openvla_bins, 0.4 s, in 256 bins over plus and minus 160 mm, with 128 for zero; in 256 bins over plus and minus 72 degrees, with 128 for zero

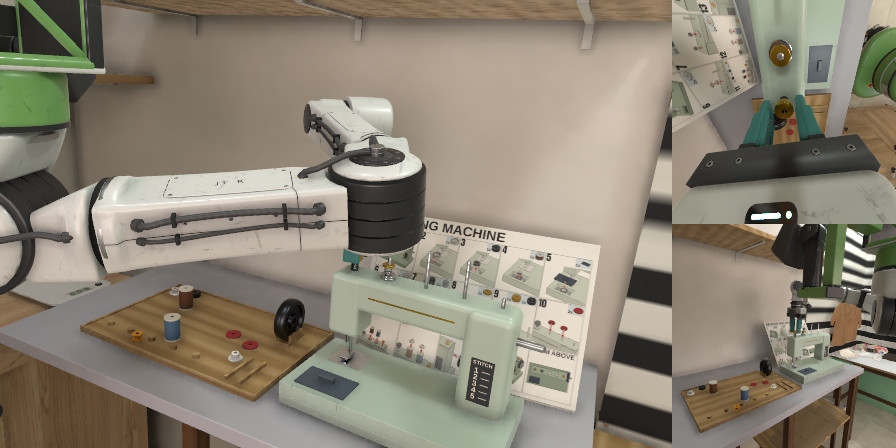R 35 49 921, -7 96 27, -38 23 -90, 32. Base. Camera 540, 6 -96 -27

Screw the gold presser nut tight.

128 128 128 133 49 106 88 128 128 128
